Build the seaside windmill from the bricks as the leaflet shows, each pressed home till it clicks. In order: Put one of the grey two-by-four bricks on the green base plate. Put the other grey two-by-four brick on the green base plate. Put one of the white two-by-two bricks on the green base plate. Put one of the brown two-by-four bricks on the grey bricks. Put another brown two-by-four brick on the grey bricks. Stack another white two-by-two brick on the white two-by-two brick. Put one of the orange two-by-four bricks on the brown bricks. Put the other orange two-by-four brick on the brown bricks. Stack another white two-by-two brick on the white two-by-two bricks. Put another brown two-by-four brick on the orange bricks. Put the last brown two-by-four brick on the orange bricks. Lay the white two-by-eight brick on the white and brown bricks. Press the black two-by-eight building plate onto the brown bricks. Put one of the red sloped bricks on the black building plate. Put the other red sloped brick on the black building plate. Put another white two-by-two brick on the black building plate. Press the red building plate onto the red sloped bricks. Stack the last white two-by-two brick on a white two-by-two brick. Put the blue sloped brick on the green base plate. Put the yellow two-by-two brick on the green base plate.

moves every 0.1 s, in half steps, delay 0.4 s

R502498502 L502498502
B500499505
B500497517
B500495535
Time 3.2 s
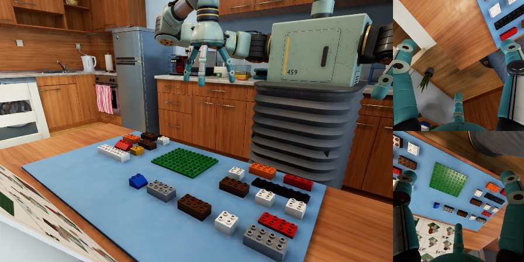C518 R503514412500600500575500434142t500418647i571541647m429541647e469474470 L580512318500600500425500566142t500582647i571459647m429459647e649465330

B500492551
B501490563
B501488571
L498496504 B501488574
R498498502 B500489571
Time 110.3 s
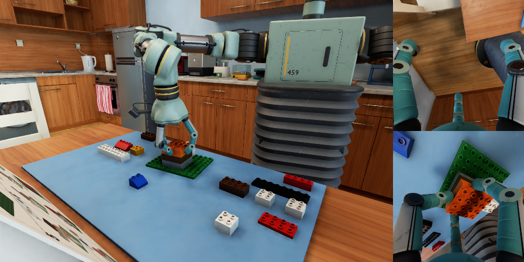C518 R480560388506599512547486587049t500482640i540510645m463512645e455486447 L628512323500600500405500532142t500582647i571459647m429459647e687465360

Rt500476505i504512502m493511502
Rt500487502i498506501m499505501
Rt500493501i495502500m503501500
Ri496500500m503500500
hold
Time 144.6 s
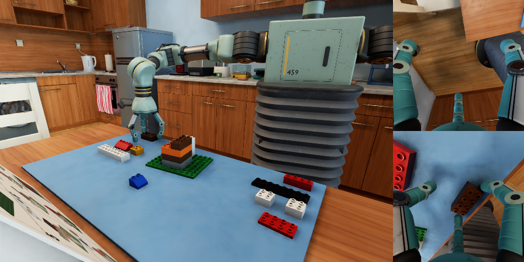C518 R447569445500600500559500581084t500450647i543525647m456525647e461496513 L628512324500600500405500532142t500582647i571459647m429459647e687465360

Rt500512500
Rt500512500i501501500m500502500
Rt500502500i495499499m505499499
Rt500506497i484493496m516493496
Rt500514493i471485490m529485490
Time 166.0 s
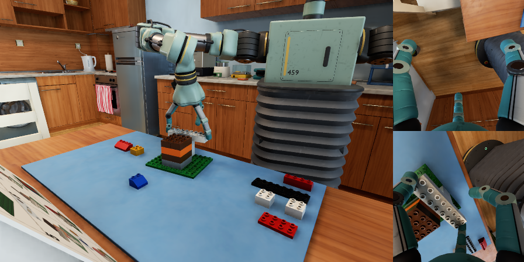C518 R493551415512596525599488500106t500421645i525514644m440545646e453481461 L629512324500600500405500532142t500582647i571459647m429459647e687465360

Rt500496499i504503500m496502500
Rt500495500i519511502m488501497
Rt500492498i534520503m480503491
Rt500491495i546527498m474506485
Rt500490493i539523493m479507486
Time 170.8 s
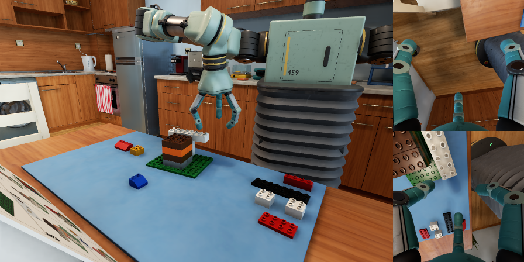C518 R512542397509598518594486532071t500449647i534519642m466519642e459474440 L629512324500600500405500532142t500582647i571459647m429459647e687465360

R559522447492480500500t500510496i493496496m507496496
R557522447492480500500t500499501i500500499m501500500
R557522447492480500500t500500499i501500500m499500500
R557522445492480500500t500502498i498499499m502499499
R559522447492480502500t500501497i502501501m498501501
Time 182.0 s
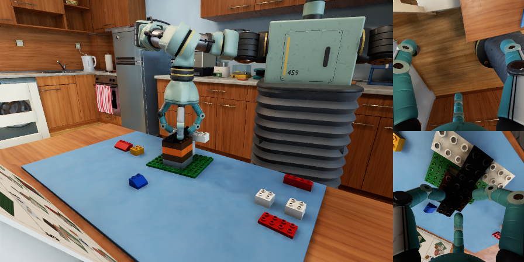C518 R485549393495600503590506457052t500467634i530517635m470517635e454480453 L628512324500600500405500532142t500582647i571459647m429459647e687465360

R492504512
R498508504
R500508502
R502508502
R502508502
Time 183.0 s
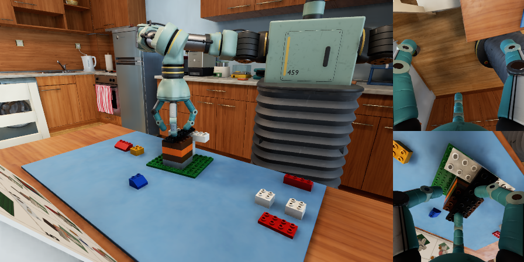C518 R480550399500600500590500457059t500463640i533519639m467518639e452482464 L629512324500600500405500532142t500582647i571459647m429459647e687465360

R498530504m499503502
R498534504i501502503m498503503
R498538506i501503504
Ri502504505m497504504
R498532506m496505505
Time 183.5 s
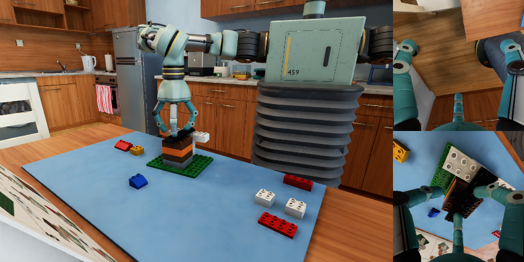C518 R481550399501600499590499457057t500463640i532517636m469517637e452482464 L629512324500600500405500532142t500582647i571459647m429459647e687465360

Ri502505506m496506505
Ri503506507m496507506
Ri503507507m495507506
Rm495508506
Ri503508507
Ri504509507m494509506
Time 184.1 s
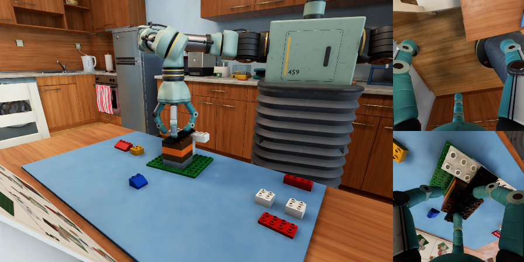C518 R481551399502600498590498457056t500462640i532516636m469516637e452483464 L629512324500600500405500532142t500582647i571459647m429459647e687466360

R496524506m493510506
R498504506i505510507m493510506
R498484504i505510507m493510506
R500466504i506509506m492510505
R502460502m493507503
Ri503502500m496503500
Ri498495496m503495497
Ri497493495m505492496
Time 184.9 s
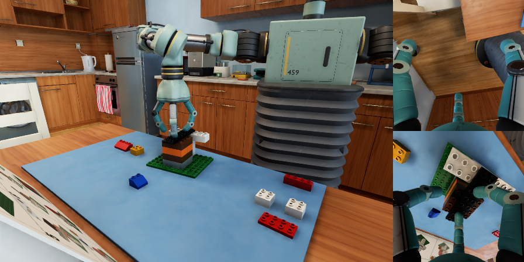C518 R480550399501600500590499457062t500463640i532522643m467522642e452482464 L628512323500600500405500532142t500582647i571459647m429459647e687466360

Rm505493496
hold
Ri499499499
hold
Rt500496501i503501501m497501501
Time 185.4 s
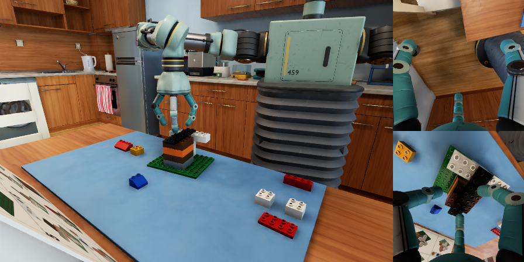C518 R480545399500600500590500457063t500463640i534521641m465521641e452480464 L629511324500600500405500532142t500582647i571459647m429459647e688465360

Rt500478504i518510505m482510505
Rt500453501i542524502m458524502
Rt500438489i551530493m449529493
Rt500451485i544526486m456526486
Rt500471485i528516484m472516484
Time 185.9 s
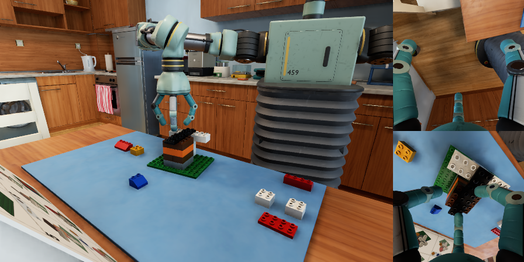C518 R480545399500600500590500457069t500457641i537521641m463521641e452480464 L628512324500600500405500532142t500582647i571459647m429459647e687465360

Ri514508490m486508490
hold
hold
hold
hold
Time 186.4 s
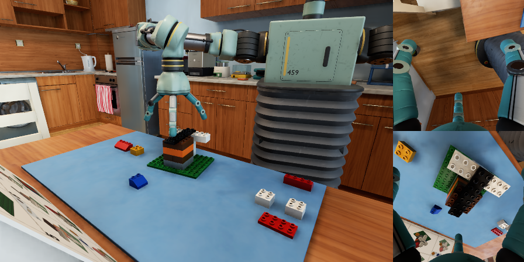C518 R480545399500600500590500457142t500398634i593554631m409553632e452480464 L628512324500600500405500532142t500582647i571459647m429459647e687465360

R502486502498506502500t500508507i491495506m508495506
R500478504496512502500t500512510i488493509m511494509
R492468508494516504500m511494509
R482468512494518504500t500513510i490494508m509495507
R466474518494518504500t500513509i490494508m510494507
R454482524492520504500t500513508i489494508m514492507
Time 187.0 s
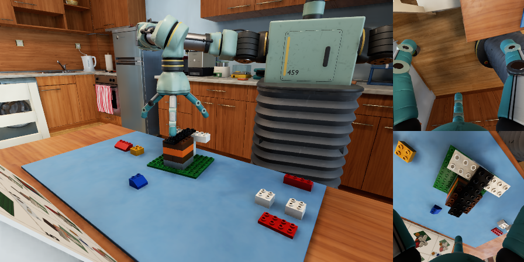C518 R480545399500600500590500456142t500392628i594554630m408553631e452480464 L628512324500600500405500532142t500582647i571459647m429459647e687465360

R444494529492520504500t500512506i489494507m513493506
R440500531494518504500t500509503i489494504m510494503
R436506531494518504500t500507501i490494502m509495501
R436510531494518504500t500505500i490494501m511493500
R436514533492518504500t500504500i489494500m511494500
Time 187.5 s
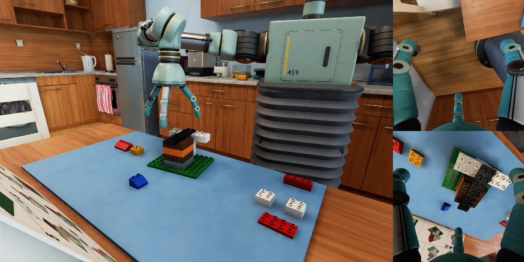C518 R475540401497600496584500445142t500412644i578545642m424544643e452480470 L629512324500600500405500532142t500582647i571459647m429459647e687465360

R436514533492518504500t500505500i490494500m511494500
R436514533492518504500t500510500i490494500m511494500
R436514531494518504500t500510500i490494500m511494500
R438516531494520504500t500510500i490494500m509494500
R438516531492518502500t500508500i491495500m505497500
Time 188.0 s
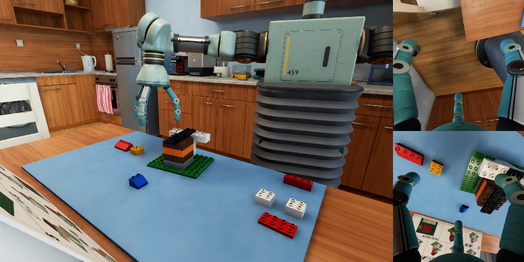C518 R462541407494599491575499434128t500424647i562536647m441534646e452484482 L628512324500600500405500532142t500582647i571459647m429459647e687465360

R438518531492518502500t500508500i496497500m503498500
R438518531492518502500t500509500i496498500
R440522529492518502500t500510500i498499500
R442526529492520502500t500502500i494496500m506496500
R448528527492518502500t500510499i482489497m518490497
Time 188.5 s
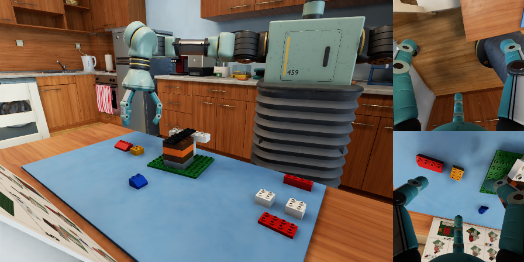C518 R447546414491599487565496424095t500439647i546527647m455526646e454488494 L628512324500600500405500532142t500582647i571459647m429459647e687465360

R456530526492518502500t500502500i501500500m500500501
R468532520492518502500i504503501m495503501
R478534514490518502500i509506501
R490530506490518502500m495503500
R498526504490516502500
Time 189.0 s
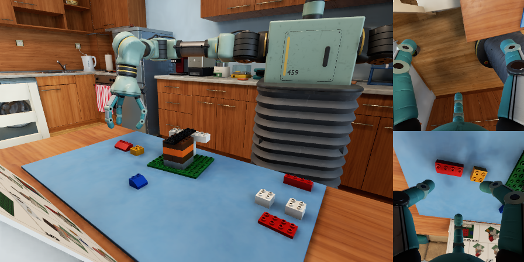C518 R434551420488598483555492417071t500450647i535520646m465520645e455490500 L628512324500600500405500532142t500582647i571459647m429459647e687465360

R502514502494512502500
hold
hold
hold
R502516500
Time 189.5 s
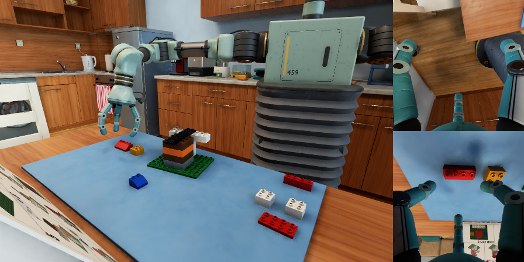C518 R430558421485596478544487411084t500450647i543525647m457525647e456491503 L628512324500600500405500532142t500582647i571459647m429459647e687465360

R502532500
R502542500
R502536500
R502528500
R502520500
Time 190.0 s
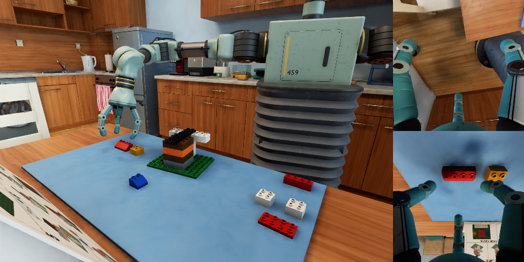C518 R430559422484596478542486410084t500450647i543525647m456525647e456491503 L628512324500600500405500532142t500582647i571459647m429459647e687465360

R502510500
hold
hold
hold
Rt500504500i496498500m503498500
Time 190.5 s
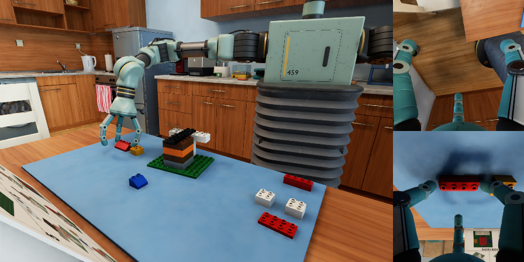C518 R430567421484596478542486410084t500450647i543525647m456525647e456491501 L628512324500600500405500532142t500582647i571459647m429459647e687465360

Rt500512500i490494500m510494500
Ri490494500
Rt500512500i490494500m510494500
Rt500499500i501499500m511494500
Rt500505499i495495499m505497499
Rt500515496i483487495m514492495
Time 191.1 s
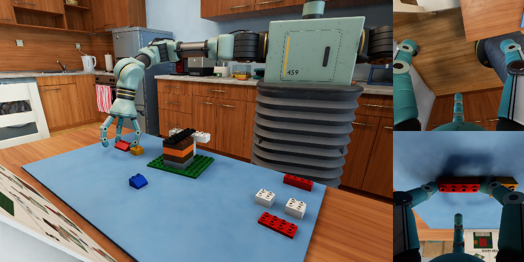C518 R430568421484596478542486410071t500457647i538523647m463521647e456491500 L628512324500600500405500532142t500582647i571459647m429459647e687465360

Rt500525492i471481489m522487489
Rt500527491i469479487m524486488
Rt500528491i471474486m518490491
Rt500528491i477469487m508496496
Ri482466488m501499501
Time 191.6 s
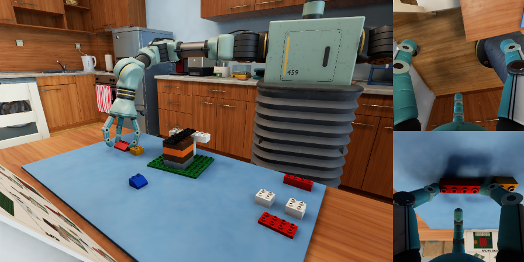C518 R430568421484596478542486410054t500460647i533526646m480512643e456491501 L628512324500600500405500532142t500582647i571459647m429459647e687465360

Rt500527491i483464488
hold
Ri484463488
R502492502
R502482502
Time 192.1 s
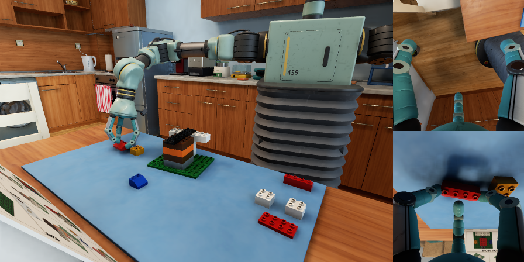C518 R430568421484596478542486410039t500462646i525530645m495503636e456491501 L628512324500600500405500532142t500582647i571459647m429459647e687465360

R502470502i484463488
R502458500
R506452498502492500500
R512448494504478500500t499528491i483463487
R524450488506464500500
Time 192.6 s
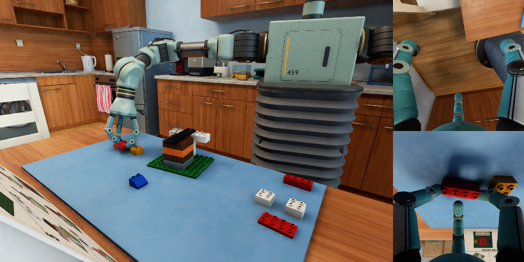C518 R430566421484596478542486410040t500461646i527529646m495503637e456491501 L628512324500600500405500532142t500582647i571459647m429459647e687465360

R538454480508456498500
R552460473508454498500t499528490i482463486m501500499
R560464469508454498500
R564468467508454498500
R564472467506454498500
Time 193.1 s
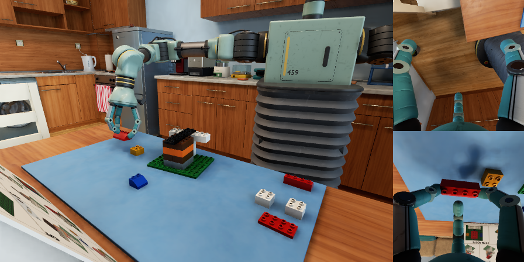C518 R433557420487597478556489418041t500461647i530527646m495503637e456490501 L628512324500600500405500532142t500582647i571459647m429459647e687465360

R566474465506454498500
R566476465504454498500
R566476465504454498500
R566476465502454498500
R566476465502454498500
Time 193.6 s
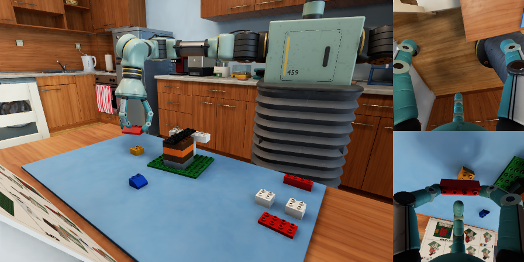C518 R446551413496598480580492440042t500461647i534525647m495503636e454489495 L628512324500600500405500532142t500582647i571459647m429459647e687465360

R566476465502452496500
R566476465500452496500e492482450 Le496500498
R566476465500452496500
R566476465498454496500
R564478467498454496500
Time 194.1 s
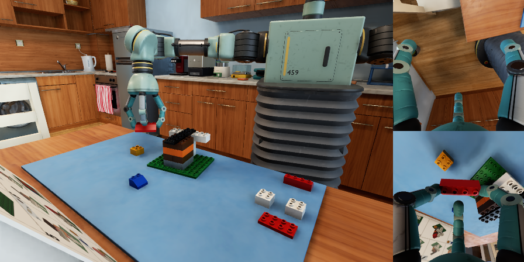C518 R459546406503598483595492470042t500461647i534525647m495503636e452487486 L628512324500600500405500532142t500582647i571459647m429459647e687465360

R564478467498454496500
R566478465496454496500
R564480467496454496500
R562484469494454496500
R556488473494454496500
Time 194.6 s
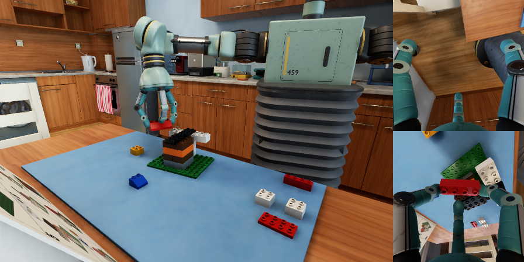C518 R473542398512598485599489504042t500461647i534525647m495503636e452484476 L628512324500600500405500532142t500582647i571459647m429459647e687465360

R550492474494454496500
R538498480494454494500t499528490i479465486
R526506486492454494500
R514508492492462496500
hold
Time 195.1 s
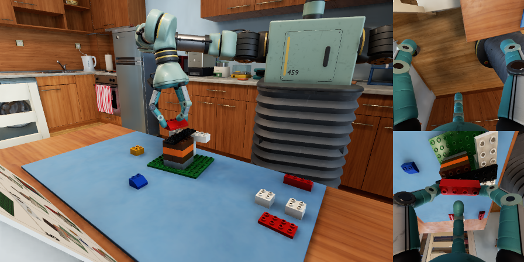C518 R486539392519597486592487537042t500461647i534525647m495503636e452482467 L628512324500600500405500532142t500582647i571459647m429459647e687465360

hold
R502498502
R502498502500500500500
hold
R502500502
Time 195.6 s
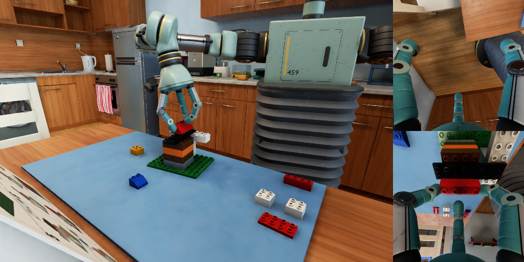C518 R489541390525596488581487558043t500461647i535524647m495503636e452483464 L628512324500600500405500532142t500582647i571459647m429459647e687465360

R502506502502498502500e502492488
R504514502502496504500
R504516502
R504516502
hold
R502506502
hold
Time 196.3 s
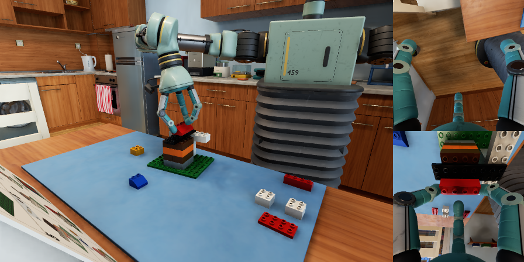C518 R489542390524596489580487559043t500461647i536524647m495503636e452482463 L628512324500600500405500532142t500582647i571459647m429459647e687465360

R502502502
hold
R500502502
hold
hold
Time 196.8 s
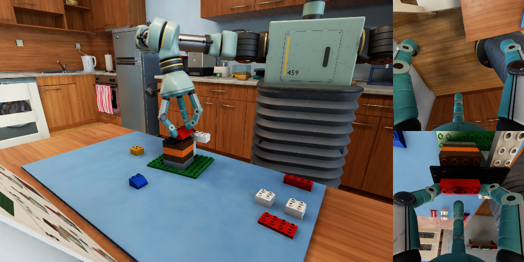C518 R490545390523597489580487559043t500461647i536524647m495503636e452483463 L628512324500600500405500532142t500582647i571459647m429459647e687465360

hold
R502502502
R502506502
R502510502
R502514502
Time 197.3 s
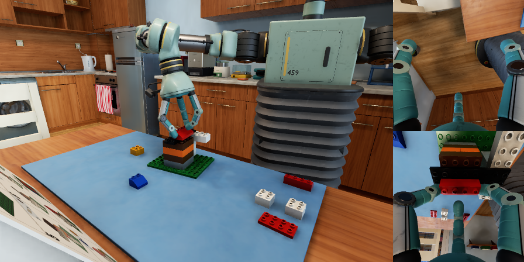C518 R490545390523597489580487559043t500461646i536524646m495503636e452483463 L629512324500600500405500532142t500582647i571459647m429459647e687465360

R500518502
R500518502
R500516502
hold
Rt500527491i467477486
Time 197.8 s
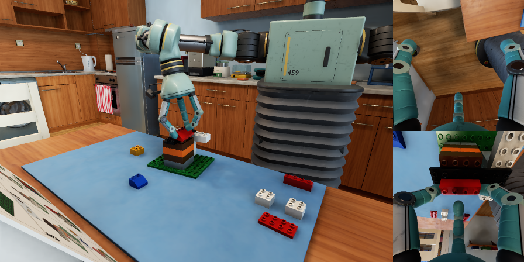C518 R490546390523597489580488559042t500461646i536524646m495503636e452483462 L629512324500600500405500532142t500582647i571459647m429459647e687465360

hold
hold
Rt500523493i471470487
Ri473467487
hold
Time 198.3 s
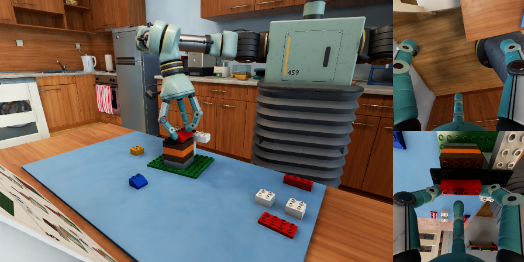C518 R489547389522597489580488559041t500465645i532530645m495503636e452483462 L629512324500600500405500532142t500582647i571459647m429459647e687465360

R504508504
R504500504
R504498504t500511497i484483496
Rt500501500i500501500
Rt500499500i501501500m499501500
Rt500498500i502501500m497502501
Rt500497500i503501500m496502501
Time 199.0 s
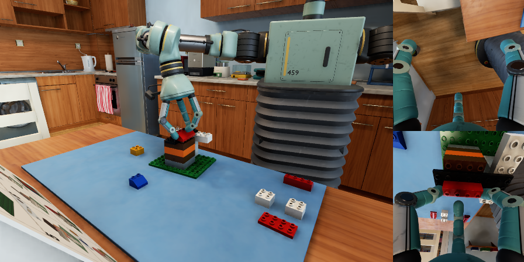C518 R489546390522597489580488560040t500465646i531531645m495503636e452483462 L629512324500600500405500532142t500582647i571459647m429459647e687465360

R502498504t500491500i508501500m486508505
Rt500483501i515500501m471517509
Rt500481501i512497501m470517509
Rt500483501i509498501m476514506
Rt500499500i504495500m486508502
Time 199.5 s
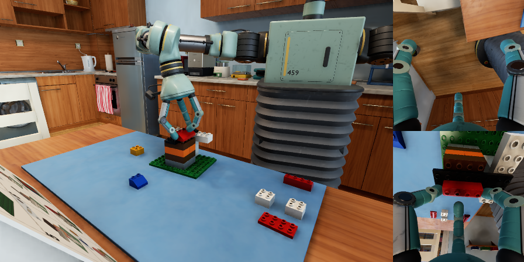C518 R490546389523597489580488559047t500463645i534533646m492505637e452483462 L629512324500600500405500532142t500582647i571459647m429459647e687465360

Rt500505500i500496500
Rt500507500i499495500m496502500
Ri499495500
Ri499495500
hold
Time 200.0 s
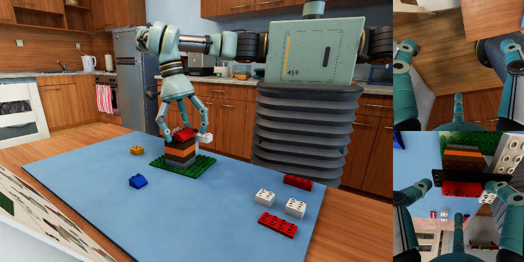C518 R490547390523597489580487559088t500446646i547530647m459524647e452484462 L628512324500600500405500532142t500582647i571459647m429459647e687465360

Ri500496500
hold
R502496502
R502478502
R504458500500498500500
R520448496498486504500i499500500
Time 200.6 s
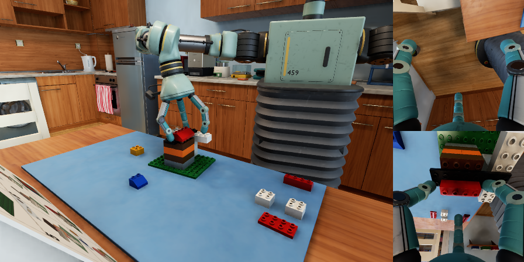C518 R490546390523597489580487559086t500449647i546526646m457525647e452483462 L629512324500600500405500532142t500582647i571459647m429459647e687465360

R542454490498470506500i498501500
R570476483498458508500i497501500
R588498479500454508500
R598516475500454508500i499500500
R602526475498454508500
R602530475498454506500
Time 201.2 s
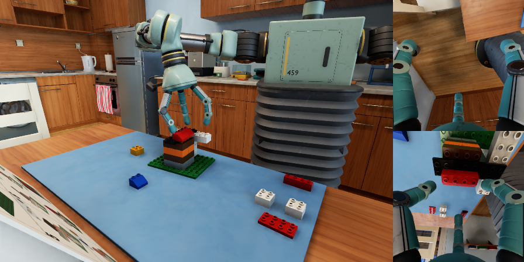C518 R492540389523597490576489564085t500450647i545524647m457525647e453481461 L628512324500600500405500532142t500582647i571459647m429459647e687465360

R602530477500454504500e539498396
R602530477500454504500
R602530477500454504500
R602530475500454504500
R600530475500454504500
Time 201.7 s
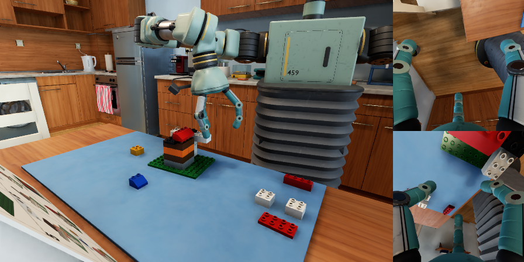C518 R513543384519598497549493587084t500450647i544525647m457525647e459479438 L629512324500600500405500532142t500582647i571459647m429459647e687465360

R600532475500454502500
R600532477500454502500
R600532477502454500500
R598530477502454500500
R590526477502454500500
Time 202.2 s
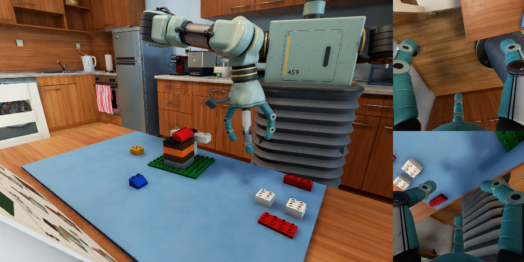C518 R535550379516599504518494598084t500450647i544525647m457525647e472480417 L629512323500600500405500532142t500582647i571459647m429459647e688465360

R580524481502454500500
R564518485502454498500
R548514490502456498500
R528508494500468498500
hold
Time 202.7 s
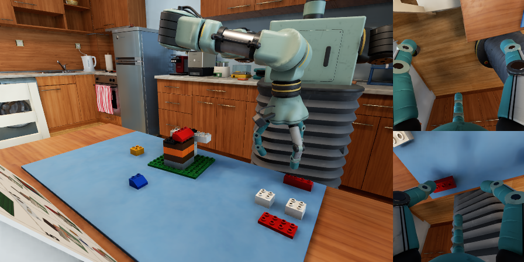C518 R555557374513599510484492598084t500450647i544525647m457525647e489483400 L629512323500600500405500532142t500582647i571459647m429459647e688465360

hold
hold
hold
hold
hold
